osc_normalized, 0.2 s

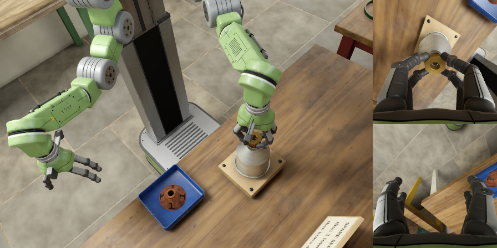R 299 -555 158, 0 0 -100, 59 81 0, 126, tips 18 -74 147, 18 74 147, -18 74 147, -18 -74 147. L 607 -96 191, 0 0 -100, -91 -42 0, 21, tips 19 19 146, 18 -18 146, -18 -19 146, -18 20 146. Base. Camera 889 -471 943, -50 29 -81, 66 74 -14

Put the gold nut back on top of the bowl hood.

[0.000, 0.000, 0.000, 0.000, 0.000, 0.000, -1.00, 0.000, 0.000, 0.000, 0.000, 0.000, 0.000, 0.000, 0.000, 0.000, 0.000, 0.000, 0.000, -0.001, 0.001, -0.006, 0.000, 0.000, 0.000, 0.65, 0.000, 0.014, 0.001, 0.000, -0.013, 0.000, 0.000, -0.013, 0.000, 0.000, 0.014, 0.001, 0.000, 0.000, 0.000]
